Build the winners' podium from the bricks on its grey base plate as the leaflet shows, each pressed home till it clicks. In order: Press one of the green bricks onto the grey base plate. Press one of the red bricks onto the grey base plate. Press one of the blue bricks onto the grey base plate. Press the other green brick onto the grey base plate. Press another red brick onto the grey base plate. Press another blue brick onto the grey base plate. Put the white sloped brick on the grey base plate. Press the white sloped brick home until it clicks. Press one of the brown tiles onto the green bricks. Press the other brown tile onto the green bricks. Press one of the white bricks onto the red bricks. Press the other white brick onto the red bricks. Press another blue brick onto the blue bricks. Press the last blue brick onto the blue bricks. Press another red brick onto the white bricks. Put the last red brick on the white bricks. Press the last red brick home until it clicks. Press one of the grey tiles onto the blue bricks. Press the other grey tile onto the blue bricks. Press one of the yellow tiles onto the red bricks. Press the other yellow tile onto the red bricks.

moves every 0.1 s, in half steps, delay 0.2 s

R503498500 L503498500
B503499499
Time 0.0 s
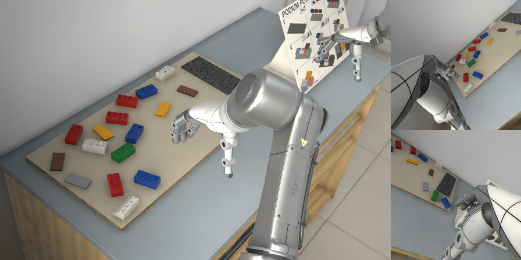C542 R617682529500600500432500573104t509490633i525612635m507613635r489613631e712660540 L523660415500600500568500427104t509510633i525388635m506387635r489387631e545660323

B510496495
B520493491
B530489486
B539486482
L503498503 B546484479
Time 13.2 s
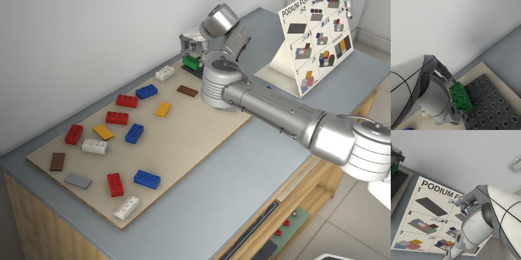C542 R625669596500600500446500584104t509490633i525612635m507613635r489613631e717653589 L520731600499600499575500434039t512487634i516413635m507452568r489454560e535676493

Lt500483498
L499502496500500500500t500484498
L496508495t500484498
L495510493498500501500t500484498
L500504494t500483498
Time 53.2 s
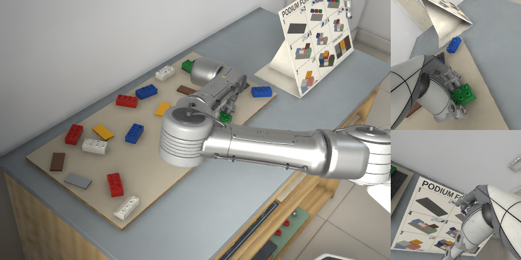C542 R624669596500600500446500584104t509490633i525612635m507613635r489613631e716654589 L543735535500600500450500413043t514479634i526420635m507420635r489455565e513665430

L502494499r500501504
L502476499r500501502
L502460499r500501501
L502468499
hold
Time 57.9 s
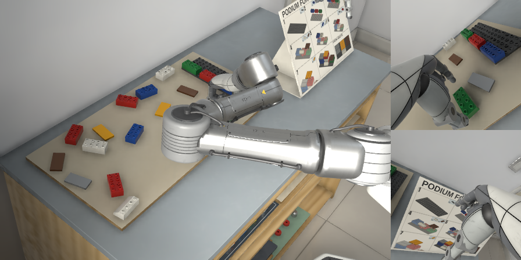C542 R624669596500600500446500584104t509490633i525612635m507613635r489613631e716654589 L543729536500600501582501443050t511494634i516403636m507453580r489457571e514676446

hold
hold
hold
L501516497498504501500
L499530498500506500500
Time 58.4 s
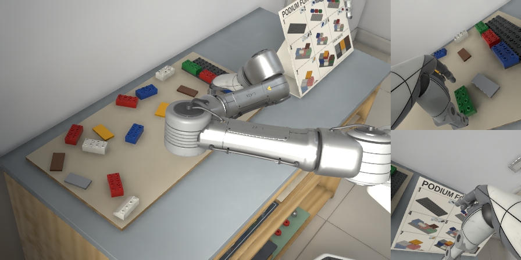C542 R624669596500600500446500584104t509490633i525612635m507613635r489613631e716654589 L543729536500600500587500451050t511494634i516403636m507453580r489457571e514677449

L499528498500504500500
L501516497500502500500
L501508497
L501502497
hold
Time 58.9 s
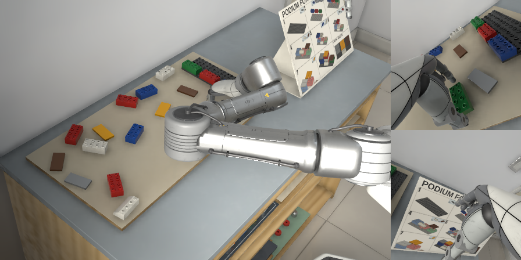C542 R624669596500600500446500584104t509490633i525612635m507613635r489613631e717654589 L543735536500600500585500448050t511494634i516403636m507453580r489457571e514680448

hold
Lt501498500i500502500
Lt501496500i500504500
hold
Lt501496500i500504500
Lt501496500i500504500
L502498499i500504500
Lt501497500i500504500
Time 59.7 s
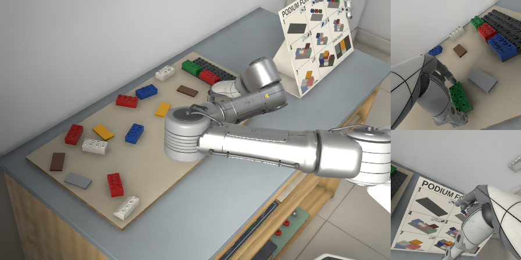C542 R624669596500600500446500584104t509490633i525612635m507613635r489613631e716654589 L543735535500600500585500448042t512489634i516409636m507453580r489457571e514680448

Lt500502500i500499500
Lt500496500i500505500m500500499r500500499
Lt500489499i500511499m500500497r500500497
Lt501484498i501516498m500500496
Lt500485499r500500497
L500486500t501483498i502516498m500500497r500500497
L501464502t501483498m500500497r500500497
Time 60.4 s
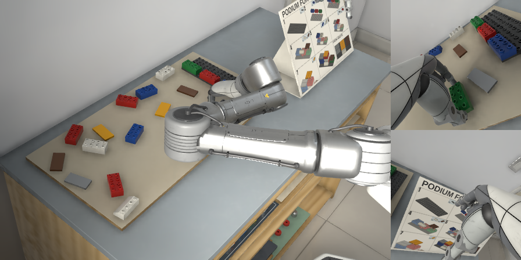C542 R624669596500600500446500584104t509490633i525612635m507613635r489613631e716654589 L543735536500600500585500448038t512487634i516413635m507453576r489457568e514680448

L497450520500502500500t501483498m500500497r500500497
L489446549500504500500t501483498m500500497r500499497
L480458578500506500500t501483498m500500497r500499497
L477472597500508500500t501483498m500500497r500499497e517490568
L474486606501506502500t501483498m500500497e523494577
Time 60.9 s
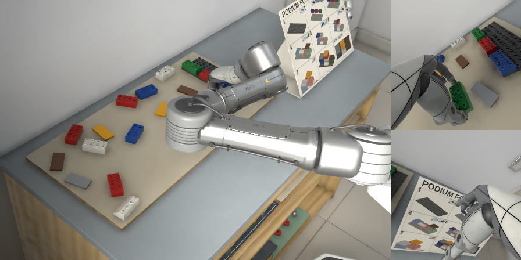C542 R625669596500600500446500584104t509490633i525612635m507613635r489613631e716654589 L540724546500600499584500446038t512487634i517413635m507453572r489456563e516675455

L473494609503506501500t501483498m500499497r500499498e527504577
L473496609503508501500t501483498e532510578
L473496609503508501500t501483498m500499499r500498499e537502580
L474500606503506501500t501483498
L474500606503506503500t501483498
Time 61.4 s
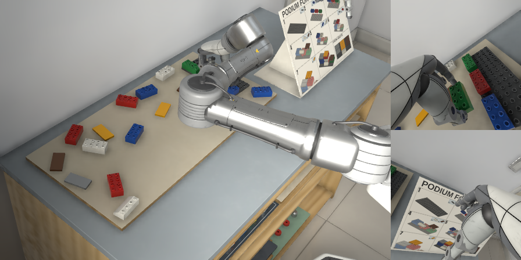C542 R624669596500600500446500584104t509490633i525612635m507613635r489613631e716654589 L532722578501600498580498440039t512487634i517413635m507452568r489454560e523674476

L476502599505506502500t501483498
L479504585505506502500t501483498
L482508567t501483498
L487514550503502503500t501483498
L492516529503502503500t501483498
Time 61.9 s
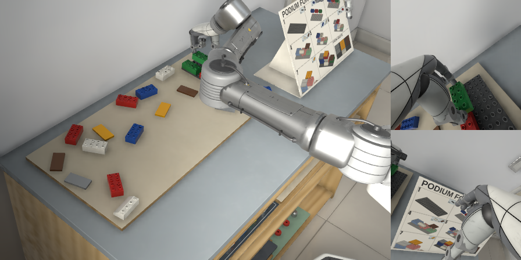C542 R625669596500600500446500584104t509490633i525612635m507613635r489613631e717654589 L527724600501600498577498436039t512487634i517413635m507452568r489453560e537676495

Lt501483498
Lt501483498
Lt501483498
Lt501483498
Lt501483498
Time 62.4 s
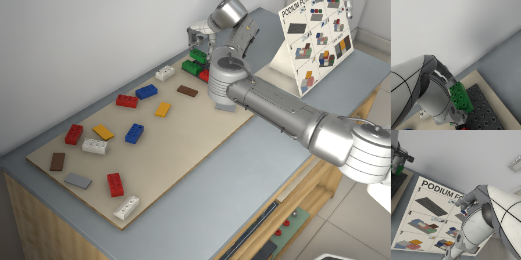C542 R625669596500600500446500584104t509490633i525612635m507613635r489613631e717654589 L526726604499600500577500436039t512487634i517413635m507452568r489453560e539677498

Lt501483498
L499498498t501483498
Lt501483498
Lt501483498
Lt501483498
Lt501483498
L500502496t501483498
L499518496t501483498
L498532494499498498500t501483498i500515498
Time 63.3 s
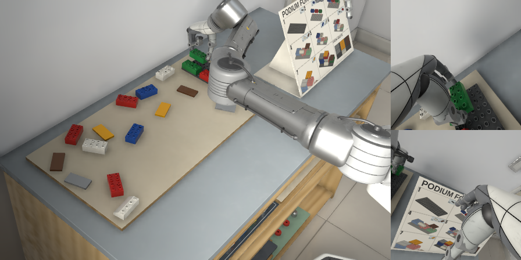C542 R625669596500600500446500584104t509490633i525612635m507613635r489613631e717654589 L525727605499600500577500436039t512487634i517413635m507452568r489453560e539677498

L498528490t501483498e504514500
L499518487t502483498e500506500
L499508492t501483498
L499502496t501484498
L496500500t501484498
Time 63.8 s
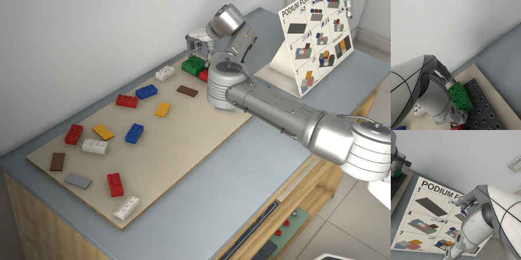C542 R625669596500600500446500584104t509490633i525612635m507613635r489613631e717653589 L525732603500600499577500436039t512487634i516412635m507452568r489453560e539680497

Lt501484498
L496500500t501483499
L496500500t501483499
L499498498t501483499
L501500497t501482498
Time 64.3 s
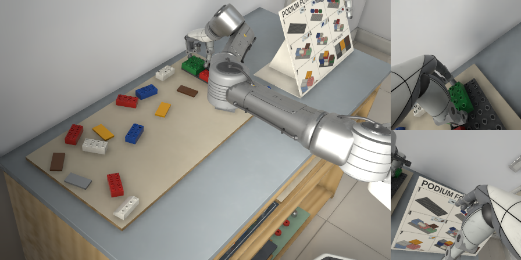C542 R625669596500600500446500584104t509490633i525612635m507613635r489613631e717653589 L524732604500600499577499436039t512488634i516414635m507452568r489453560e539680497

L503500497t501482498
L503502497t501483498
L501504497t501483498
L501506497t501483498
Lt501483498
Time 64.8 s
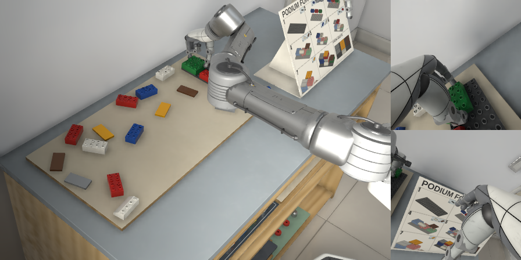C542 R625669596500600500446500584104t509490633i525612635m507613635r489613631e717653589 L525733604500600499577499436039t512487634i516413635m507452568r489453560e539680497

Lt501483498i502515499
Lt501483499
Lt501483499
L501506497t501479498i502519498
L501514497t502468494i503530494
L501524497t502465492i503534492
L501530497t503464492
L501534497t503465492i503534492
L499532496t503465492
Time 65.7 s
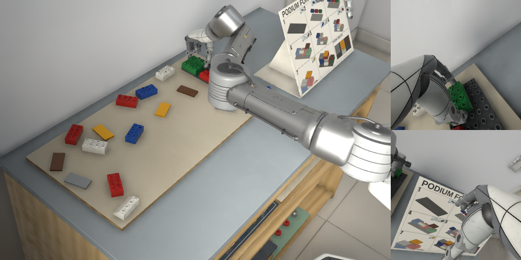C542 R625669596500600500446500584104t509490633i525612635m507613635r489613631e717653589 L525733604500600500577500437038t513486634i516413635m507452568r489453560e540681497

Lt503465492
L500524496t503465492
Lt503465492
L500522496t502473496i503526496
L500510496t500491499i501509499
L500498496t500501500i500500501
L500496496i500499500
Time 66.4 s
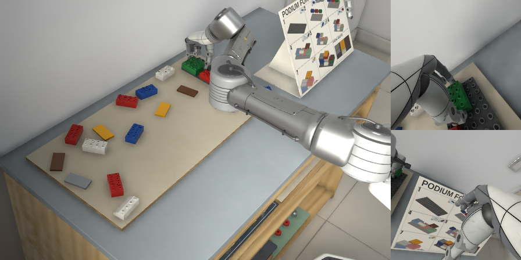C542 R625669596500600500446500584104t509490633i525612635m507613635r489613631e717653589 L525735604500600500577500436038t513487634i516413635m507452568r489453560e540682497

L500490496
L500464496t500501500
L495438491500498500500t500502500i500498500
L466442462500490500500t499506500i500493500m500501504r500501503e477470479
L434464429500480500500m500501507r500501506e457478448
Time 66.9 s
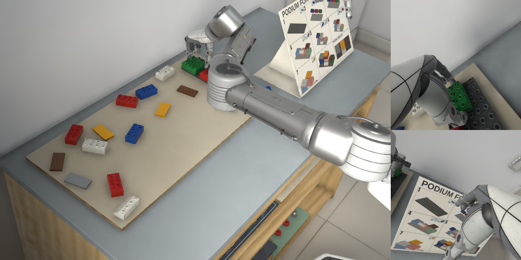C542 R625669596500600500446500584104t509490633i525612635m507613635r489613631e717653589 L524728603500600499578500437042t512489633i516411635m507452568r489453560e539678496

L415486410500476500500m500502508r500501506e451492437
L411494406500476500500i501498500m500500507r500501506e453498432
L410498404499476498500m500500505r500502505e457502433
L413500405499476498500r500502504e463498435
L413500405498476501500m500500502
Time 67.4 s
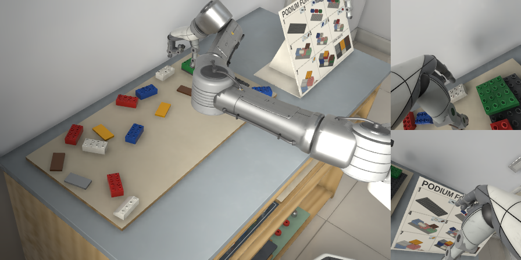C542 R624669596500600500446500584104t509490633i525612635m507613635r489613631e717653589 L505723584500600500588500452050t511494633i516404635m507453577r489455568e525675478

L413498407498476501500
L414500409500476500500
L417504412500476500500e482500447
L431508426500480500500e487498460
L448512441498484501500e493504475
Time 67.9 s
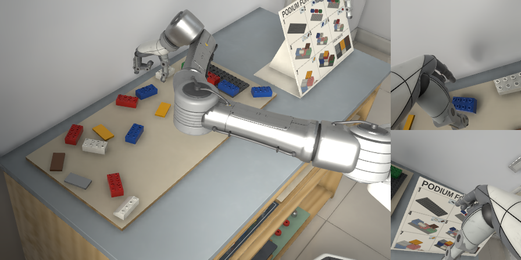C542 R624669596500600500446500584104t509490633i525612635m507613635r489613631e717653589 L479724557500600500597500475050t511495633i516404635m507453580r489457571e517674460

L465520458498488501500e496510489
L477524474500490500500
L491516486
hold
hold
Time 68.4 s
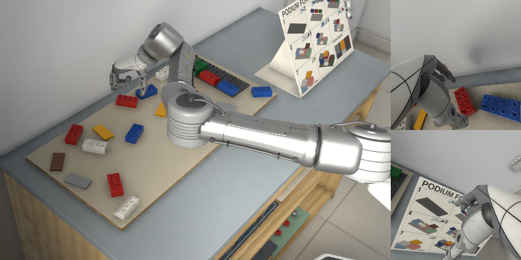C542 R624669596500600500446500584104t509490633i525612635m507613635r489613631e717653589 L470729547501600500599499486050t511495633i516404635m507453580r489457571e516676454

hold
hold
hold
L503498501
hold
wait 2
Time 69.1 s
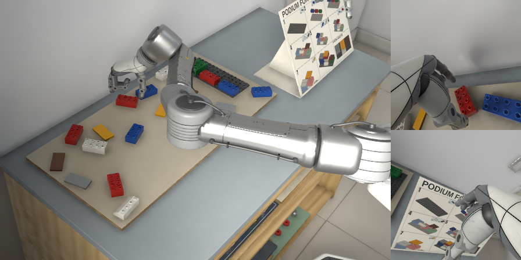C542 R624669596500600500446500584104t509490633i525612635m507613635r489613631e717653589 L470729547500600500599500485050t511495633i516404635m507453580r489457571e516676455

L504514499
L504528499
L501526497
L501516497
hold
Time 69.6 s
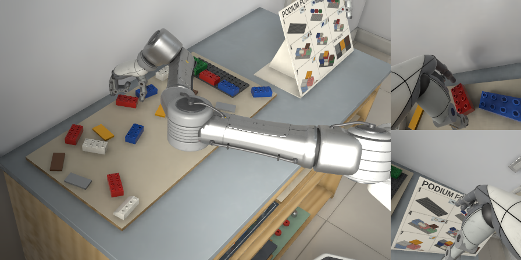C542 R624669596500600500446500584104t509490633i525612635m507613635r489613631e717653589 L470734547500600500599500485050t511495633i516404635m507453580r489457571e516678455

L502500499
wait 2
Lt501497500i500503500
Lt501494500i500506500
Li500506500
Lt501495500i500506500
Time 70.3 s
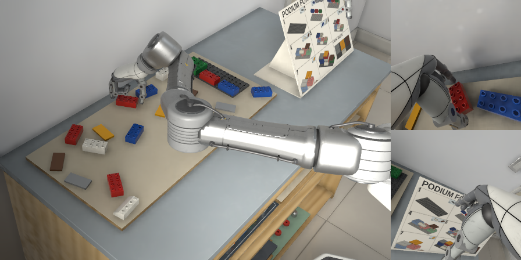C542 R624669596500600500446500584104t509490633i525612635m507613635r489613631e717653589 L470735547500600500599500485044t512491633i516408635m507453580r489457571e516679455

Lt501495500i500506500
Li500505500
hold
Lt500491500i500509500m500500497r500499498
Lt501485499i501515499r500500497
Lt500484499i501516499m500500496r500500497
L504494499t501484498i502516498m500500497r500500497
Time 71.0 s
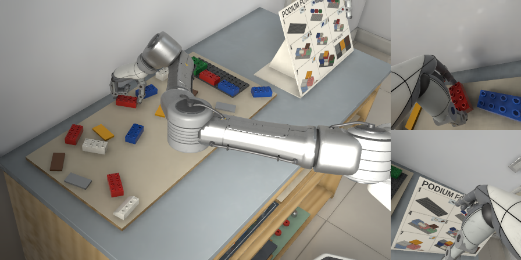C542 R624669596500600500446500584104t509490633i525612635m507613635r489613631e717653589 L470735547500600500599500485038t512487634i516412635m507453578r489456569e516679455

L506472500500502500500t501484498m500500497r500500497
L515448507500506500500t500484498m500500497r500500497
L544442526500512500500t501484498m500500497r500499497
L575450546500518500500t501483498m500500497r500499497e506476528
L596468560498522501500t501483498m500500497r500499497
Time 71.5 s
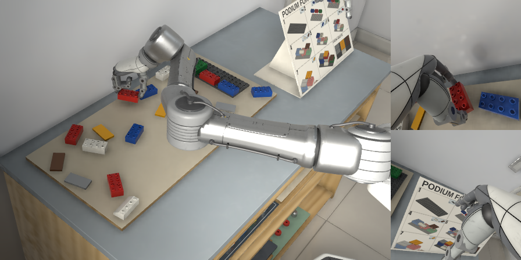C542 R624669596500600500446500584104t509490633i525612635m507613635r489613631e717653589 L474726549500600500598500481038t512487634i517413635m507453573r489456565e516675455

L607482567500522500500t501484498m500500497r500499497
L610494570500522500500t501484498m500499497
L609498568500522500500t501484498r500499499e522506558
L611498567499524498500t501484498r500499499e525504561
L609498568499524498500t501484498m500499499e529504566
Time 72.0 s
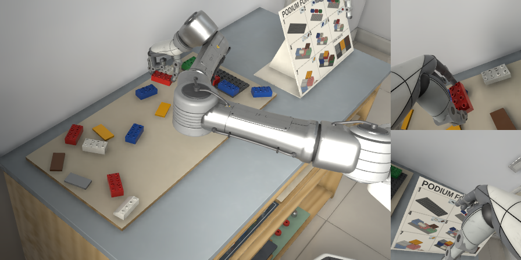C542 R624669596500600500446500584104t509490633i525612635m507613635r489613631e717653589 L502722567499600500592500461038t512487634i517413635m507452568r489454561e519674467

L609498568500522500500t501484498e534508568
L607498567502522499500t501484498e536506568
L597500559502520499500t501484498i500515498
L585506549502518499500t501484498
L564512538502514499500t501483498
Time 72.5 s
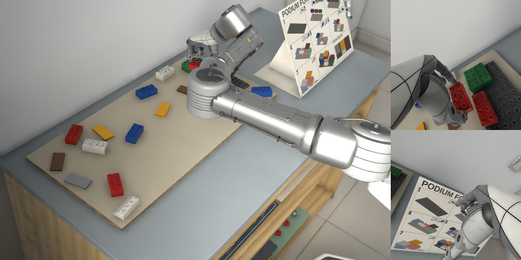C542 R625669596500600500446500584104t509490633i525612635m507613635r489613631e717653589 L533723587500600499581500442039t512487634i517413635m507451568r489454560e528675483

L544518526499510498500t501483498
L524512512499506498500t501483498
L509502501502502499500t501483498
Lt501484498
L499498496t501484498
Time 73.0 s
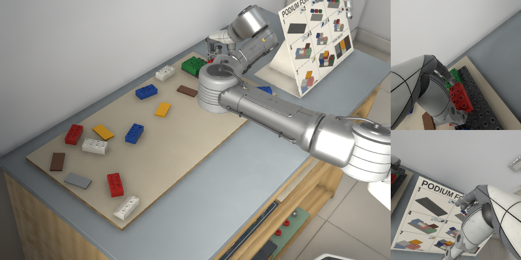C542 R625669596500600500446500584104t509490633i525612635m507613635r489613631e717653589 L541726592500600499577499436039t512487634i516413635m507451568r489454560e533678490

Lt501483498
Lt501483498
L499498498t501483498
L497498497t501484498
Lt501484498
Lt500483498i502515498
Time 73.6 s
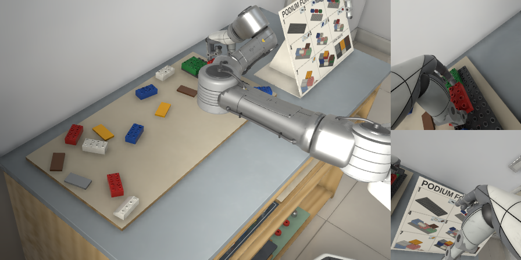C542 R625669596500600500446500584104t509490633i525612635m507613635r489613631e717653589 L541726592500600500577500436039t512487634i516413635m507451568r489454560e533678489

Lt500483498
Lt500483498
L500508496t500484498
L499526496t500484498
L498532494499502498500t500483498
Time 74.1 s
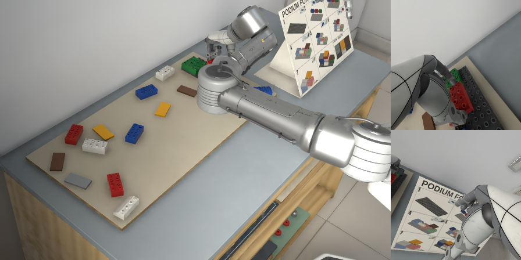C542 R625669596500600500446500584104t509490633i525612635m507613635r489613631e717653589 L541727592500600500577500437039t512487634i517413635m507451568r489454560e532679489

L498524490t500483498
L498514490500500500500t500483498e499504496
L498504494t500484498
L497500499t500483498
Lt500483498
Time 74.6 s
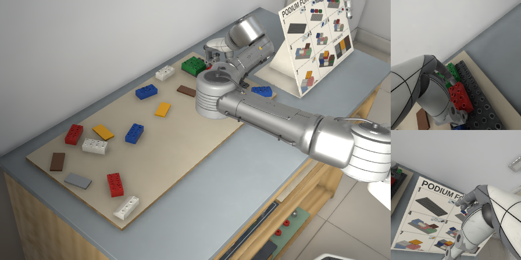C542 R625669596500600500446500584104t509490633i525612635m507613635r489613631e717653589 L540732590501600499577499436039t512487634i517413635m507451568r489454560e532681488

L496500500t500483499
L496500500t500484499
Lt501483499
L499500498t501483499
L501502497t501482498
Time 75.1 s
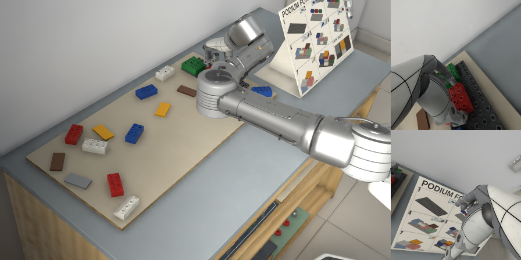C542 R625669596500600500446500584104t509490633i525612635m507613635r489613631e717653589 L540732591501600499577499436040t512488634i517414635m507451568r489454560e532681488

Lt501482498
L500504496t501482498
L500506496t501483498
L501506497t501483498
Lt501483499
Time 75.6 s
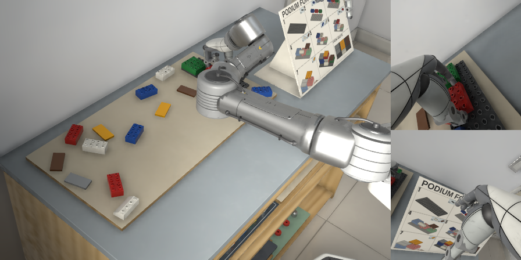C542 R625669596500600500446500584104t509490633i525612635m507613635r489613631e717653589 L540733591501600499577499436039t512487634i517413635m507451568r489454560e532681488

Lt501483499
Lt501483499
Lt501483498
L499510498t502473495i502523496m500500501r500500501
L499520498t503465492i503532493
L500526496t503464492i503532493
L499532496t502464493
L499534498t503465493i504533493m500500499r500500499
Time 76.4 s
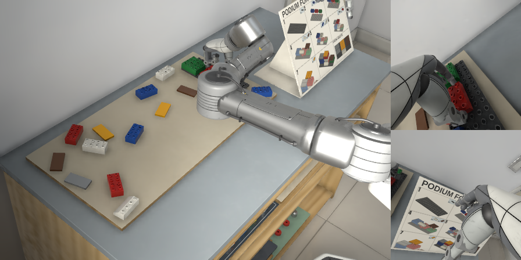C542 R625669596500600500446500584104t509490633i525612635m507613635r489613631e717653589 L540733591501600500577499436038t513487633i516414635m507451568r489454561e532682488

L499526498t503465493
Lt503465492
Lt503465492i503533492
Lt503465492
L501516497t501482498i501517498
L500502496t500499500i501500500
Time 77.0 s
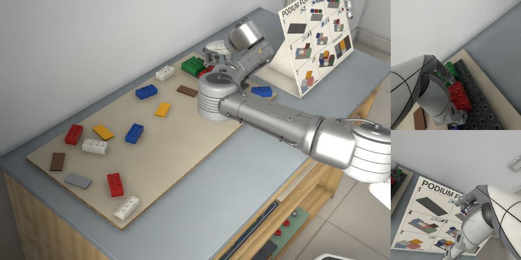C542 R625669596500600500446500584104t509490633i525612635m507613635r489613631e717653589 L540735591500600500577500437039t512487633i517414635m507451568r489454560e533683488

L500496496t500500501i501499500
L500496496t500501500
L504488494i500499500
L506476493
L502462493500496500500t499504500i500495501m500500501r500500501
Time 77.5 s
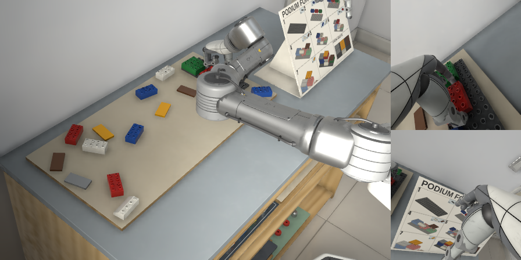C542 R625669596500600500446500584104t509490633i525612635m507613635r489613631e717653589 L540734590501600499577499436042t512490634i517412635m507451568r489454560e532682488

L489452489500490500500t499506500i500491500m500501506r500502505e498474501
L471456481500478500500t499505500i499493500r500503507e496472501
L448472470500464500500m500500506r500503507
L433488464500456500500m500500506r500501506
L429494460500454500500m500501506r500500504
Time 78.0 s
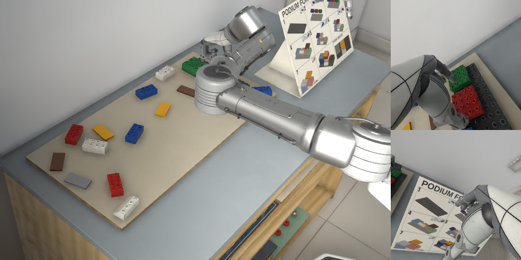C542 R625670596500600500446500584104t509490633i525612635m507613635r489613631e717654589 L534724587501600500587499450051t511495634i516404635m507452574r489457567e530677487

L429498460498452501500
L429498460498452501500r500500501e502500499
L429498460499452503500m500500501r500500501e503498501
L429498460499452503500e505500507
L429500460498452501500e507502506
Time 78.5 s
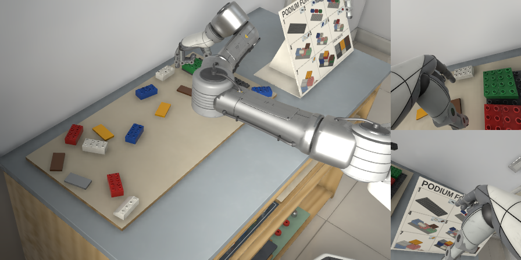C542 R625669596500600500446500584104t509490633i525612635m507613635r489613631e717653589 L514723577501600500600499492051t511495634i516403635m507453580r489457571e529676484

L429498460498454501500
L429500460499454503500
L429502460499452503500
L435506463499454503500
L443510468499460503500
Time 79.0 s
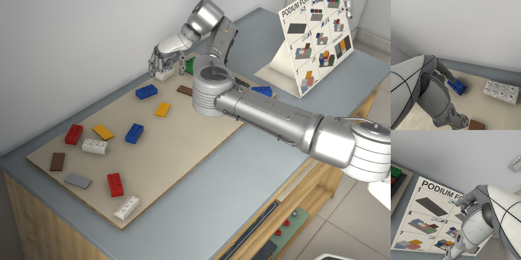C542 R625669596500600500446500584104t509490633i525612635m507613635r489613631e717653589 L493724565501600500592499540051t511495634i516403635m507453580r489457571e530677486

L453516473501466502500
L469522480501472502500
L482518486499482503500
L495508493499492503500
hold
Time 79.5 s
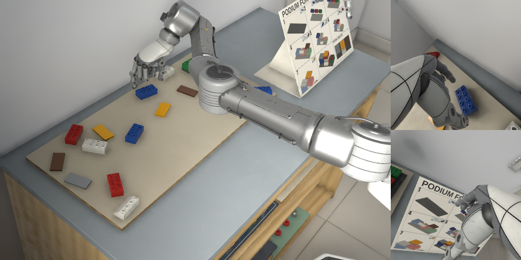C542 R624669596500600500446500584104t509490633i525612635m507613635r489613631e717653589 L483729560500600500579500561051t511495634i516403635m507453580r489457571e534679491

L503498497500500500500
hold
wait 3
L504498499
hold
hold
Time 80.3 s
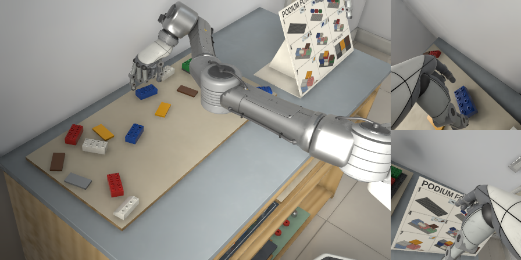C542 R625669596500600500446500584104t509490633i525612635m507613635r489613631e717653589 L483729560500600500578500562051t511495634i516403635m507453580r489457571e535679492

hold
L502514495
L502530495
L501528497e510510509
L501516497
L503504497
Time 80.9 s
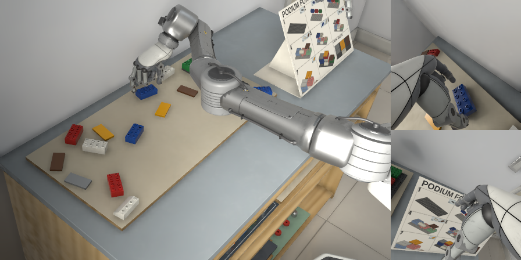C542 R624669596500600500446500584104t509490633i525612635m507613635r489613631e717653589 L483734560500600499578500562051t511495634i516403635m507453580r489457571e535681492

L503500497
hold
hold
Lt501496500i500505500
Lt501494500i500507500
hold
